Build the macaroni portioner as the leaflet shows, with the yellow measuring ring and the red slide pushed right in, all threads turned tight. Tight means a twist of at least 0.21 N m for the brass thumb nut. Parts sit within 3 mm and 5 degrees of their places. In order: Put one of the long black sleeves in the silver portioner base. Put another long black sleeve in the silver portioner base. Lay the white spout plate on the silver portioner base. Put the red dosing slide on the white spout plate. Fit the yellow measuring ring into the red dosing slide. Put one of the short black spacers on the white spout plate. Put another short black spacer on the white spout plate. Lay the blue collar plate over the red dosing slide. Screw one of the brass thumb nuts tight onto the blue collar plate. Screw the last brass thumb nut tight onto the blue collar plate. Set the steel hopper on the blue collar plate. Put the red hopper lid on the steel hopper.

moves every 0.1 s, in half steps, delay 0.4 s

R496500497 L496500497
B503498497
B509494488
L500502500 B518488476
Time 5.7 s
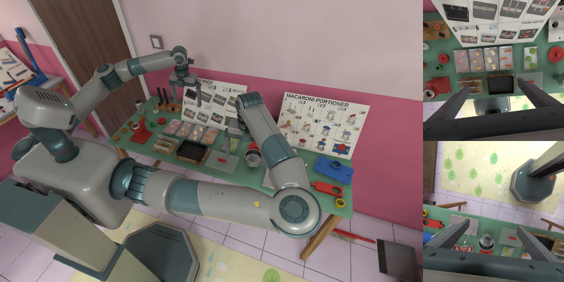C547 R522668386500600500405500532128e538616304 L456673487500600500595500469128e373620473

R504506500 B527482465
B535476455
B541470446
B546466438
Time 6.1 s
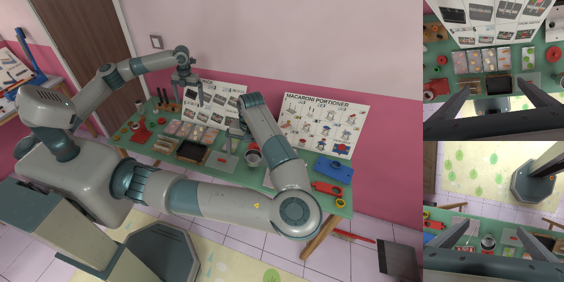C547 R525667384500600500406500534128e539616303 L461672487500600500594500466128e376620474

B550463433
B553461429
B554460427
B553460428
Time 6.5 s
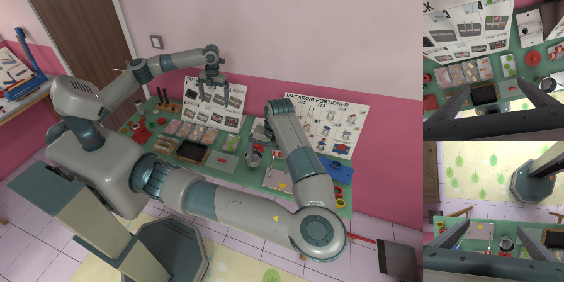C547 R546668374500600500412500547128e547616292 L498673485500600500588500453128e408620483

B551462430
B548465435
B544468441
B538472449
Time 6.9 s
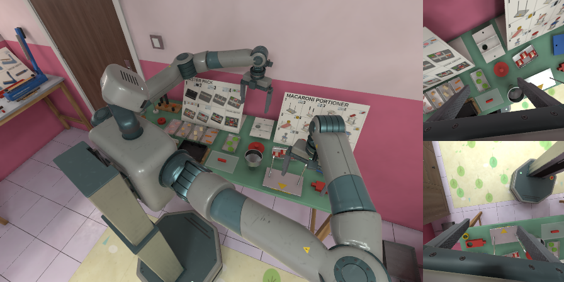C547 R576668350500600500426500567128e557616267 L556673469500600500574500433128e474620488

B531477458
R483498484e514488513 B523484470
R478496489e512482514 B513491482
B505498493
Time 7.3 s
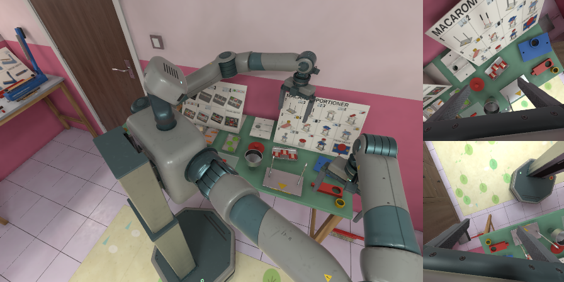C547 R593668332499600500437500578128e559616252 L592673452500600499563500422128e509619483

hold
hold
hold
hold
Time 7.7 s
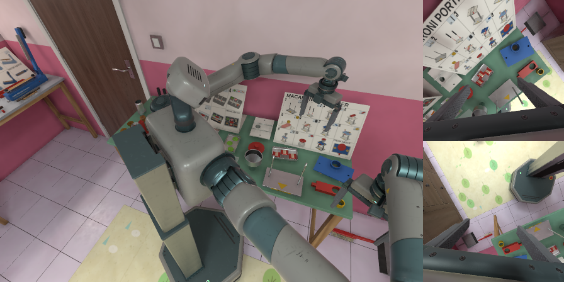C547 R598667319500600500444500583128e557613241 L607672440500600500556500417128e533618478

hold
hold
hold
hold
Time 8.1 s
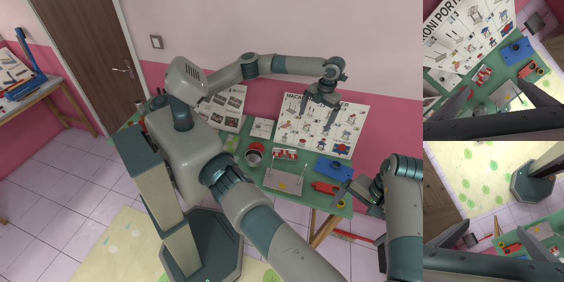C547 R598667319500600500444500583128e557613241 L607672440500600500556500417128e533618477

hold
hold
Re517484516 L478502509500500500460
L457502525500500500460
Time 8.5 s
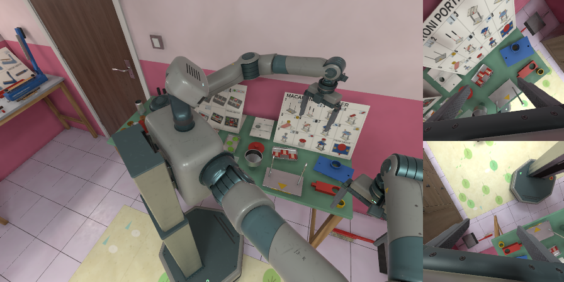C547 R598667319500600500444500583128e557613242 L607673440500600500556500417128e533618478

L430502546500500500460
L410504561500500500460
L388504575502500499460
L371506585502498499488e399514633
L358504591e383510634
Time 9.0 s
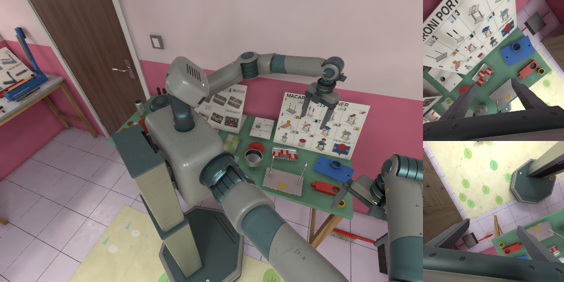C547 R598668319499600500444500583128e556611242 L605673441500600500556500417088e531619481

L352504597e373512628
L350504598e368514618
L350506598
L350506598501500502500
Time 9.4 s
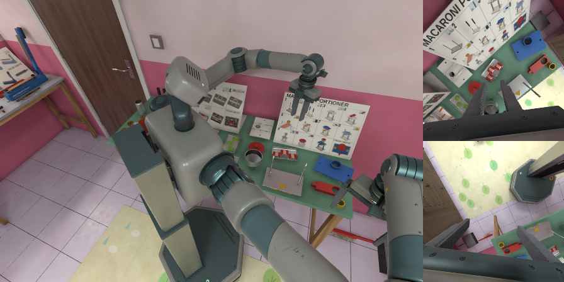C547 R598667319500600500444500583128e556611242 L589673453501600501556500417038e520620499

L350506598
L350504598
L350504598
L350504598501498502500e323522560
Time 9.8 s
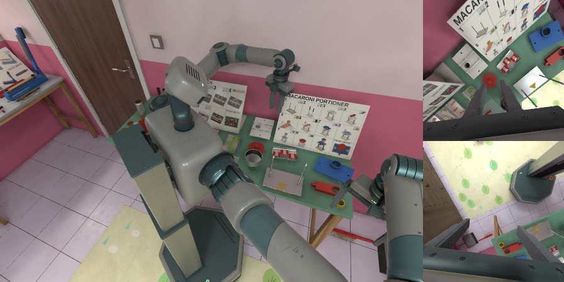C547 R598667319500600500444500583128e556611241 L563674470502600501557499418038e493621522

L350504598
L350504598
L350504598503500501500
L352506597
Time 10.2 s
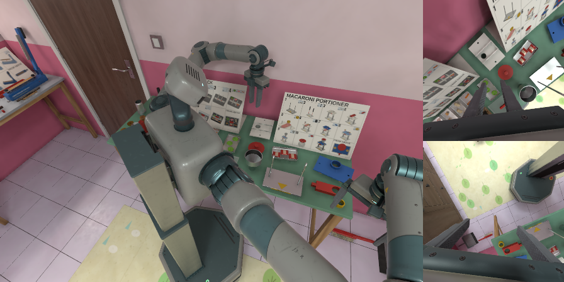C547 R598667319500600500444500583128e556611241 L542675484503600501557499418038e474624531

L353506598
L353504598
L352504597500498500500
L352504597
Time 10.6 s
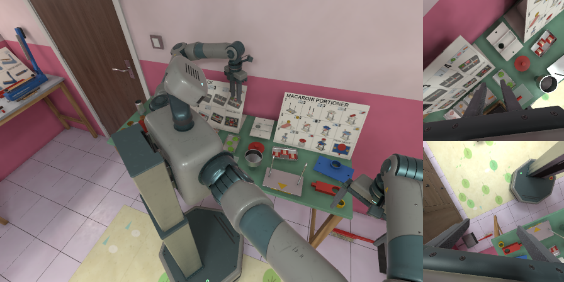C547 R598667319500600500444500583128e556611241 L519676500503600501558499418038e445627538

L352504597502498499500
L352504597
L352504597
L352504597
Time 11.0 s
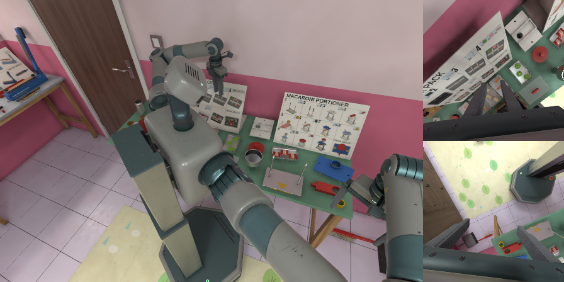C547 R598667319500600500444500583128e556611241 L495676516503600502557499418038e414632536

L352508597503500501500e394518436
L352516597e406518439
L355526597504498500500e419518441
L358538596e432516443
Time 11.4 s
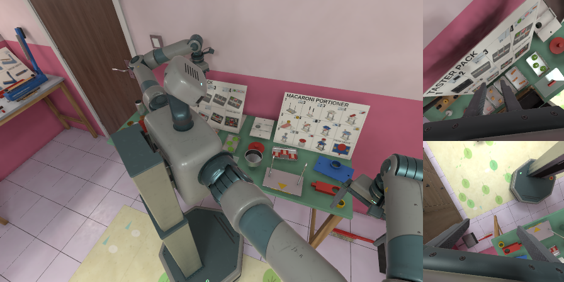C547 R598667319500600500444500583128e556611242 L472677532504600502558499419038e388636526

L360548595e446514449
L360552595e457512457
L360554595e471508470
L360554595e479506477
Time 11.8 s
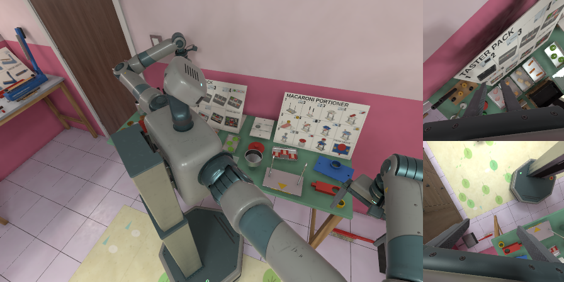C547 R598667319500600500444500583128e556611242 L448679548505600502558499419038e370639514

L360556595504498500500e490502490
L360556595e500502500
L361556592
L371554586
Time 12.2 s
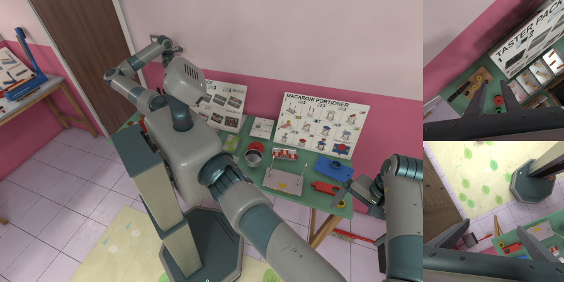C547 R598667319500600500444500583128e556611242 L426687563505600502559499419038e360642504

L387550578504500500500
L417546557
L445540538
L472528519
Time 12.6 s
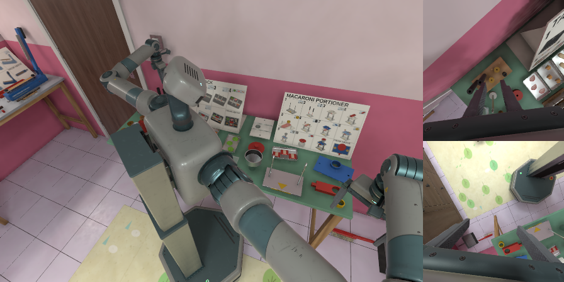C547 R598667319500600500444500583128e556611242 L403696578506600503559499419038e357642501

hold
hold
hold
hold
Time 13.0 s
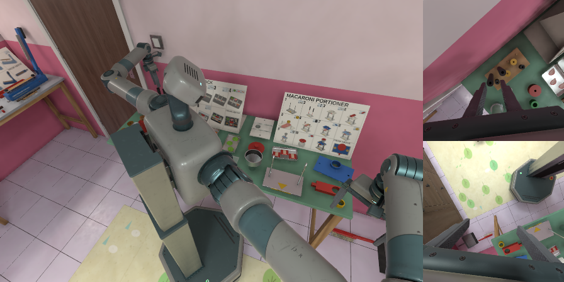C547 R598667319500600500444500583128e556611242 L387703589506600503559499419038e358642502

hold
hold
L502500495
L502500492
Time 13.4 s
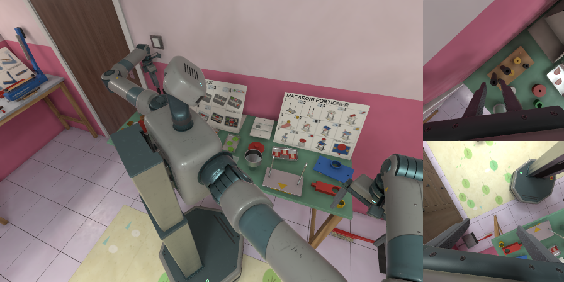C547 R598667319500600500444500583128e556611242 L386705590506600504559500419038e358642502

hold
hold
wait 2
L498518496
L498536496
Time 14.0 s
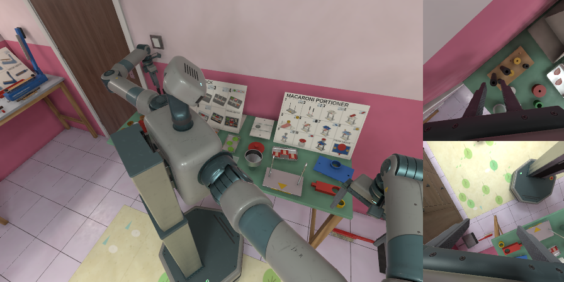C547 R598667319500600500444500583128e556611242 L386705590506600505559500419038e358642502

L501558497
L504570498e523508526
L504568498e526512527
L502558499500500500500
L503536496
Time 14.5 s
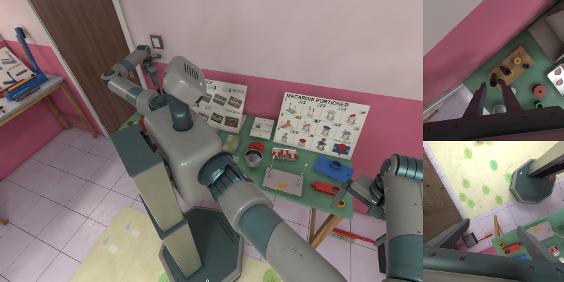C547 R598667319500600500444500583128e556611242 L386708590506600504559500419038e358642502

hold
hold
hold
hold
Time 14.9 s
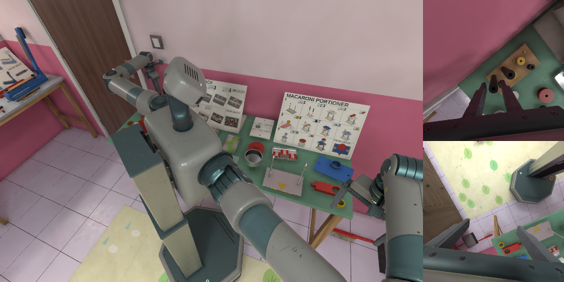C547 R598667319500600500444500583128e556611242 L387718590506600504559500419038e359643503

L501500497500500500462
hold
hold
hold
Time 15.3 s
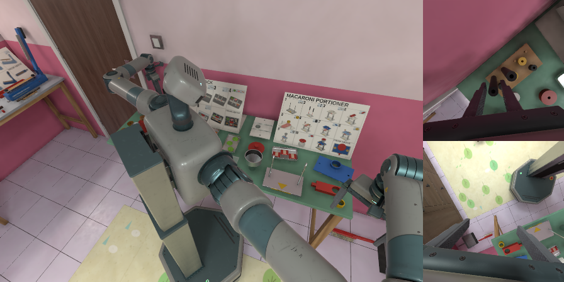C547 R598667319500600500444500583128e556611242 L387720590506600504559500419038e359644503

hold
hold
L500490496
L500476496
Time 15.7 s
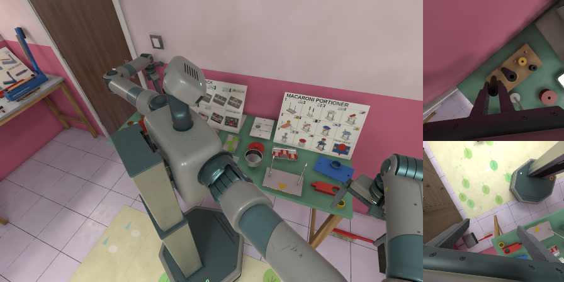C547 R598667319500600500444500583128e556611242 L387720590505600504559500419021e359644503

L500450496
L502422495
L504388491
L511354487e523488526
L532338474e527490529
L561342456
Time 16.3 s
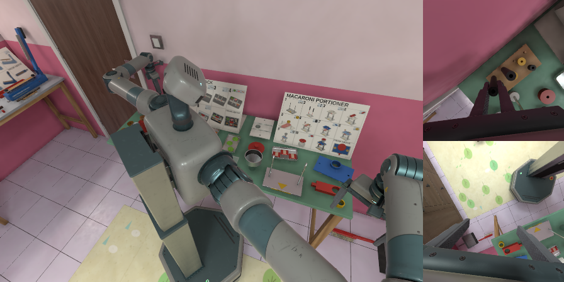C547 R598667319500600500444500583128e556611242 L387717590506600504559500419021e359643503

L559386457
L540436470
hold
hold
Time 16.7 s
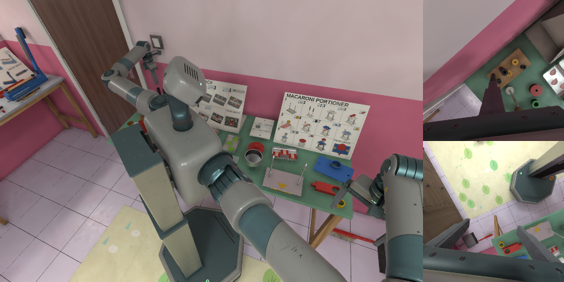C547 R598667319500600500444500583128e556611242 L389697589506600505559500419000e358642503

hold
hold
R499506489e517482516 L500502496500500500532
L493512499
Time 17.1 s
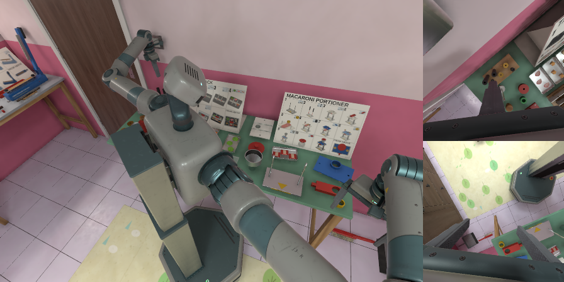C547 R598667319500600500444500583128e556611242 L396682584505600505559501419000e360641504

L484530504
L470556511500498500500
R498502492 L461578516
L456590519
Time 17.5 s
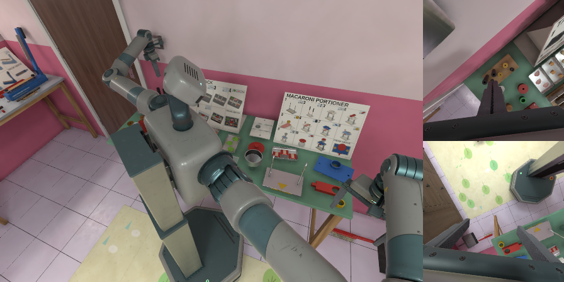C547 R598667319500600500444500583128e556611242 L396682584506600504559500419018e360641504

L456592519502498499500
L466580513e514512513
L477560508
L489536501
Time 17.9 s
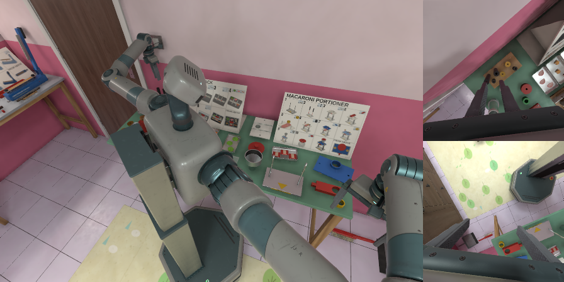C547 R598668319500600500444500583128e555609242 L393690586505600504560500420032e359641503

hold
hold
hold
R497504490
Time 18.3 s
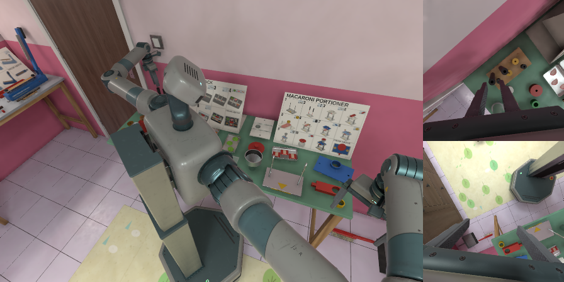C547 R598667319500600500444500583128e556609242 L386704589506600504560500420032e358643502

hold
L501502497
L501516497
L502534499
L502556499
L502570499
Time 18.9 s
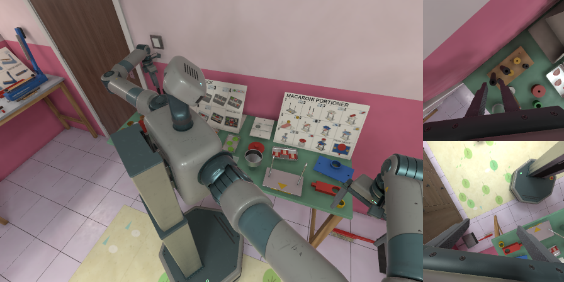C547 R598667319500600500444500583128e556609242 L386705589506600505560500420032e358643502

L502570499
L504558498
L503536496
L503518496500500500500
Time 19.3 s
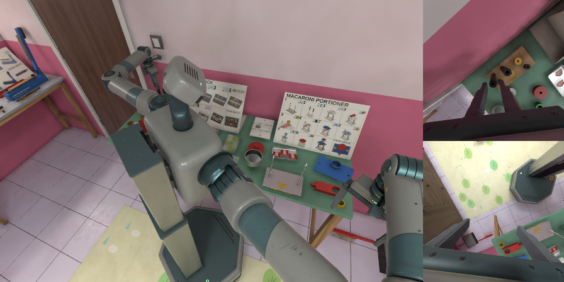C547 R598668319500600500444500583128e555609242 L386710590506600504560500420032e358643502

hold
hold
L500500496
hold
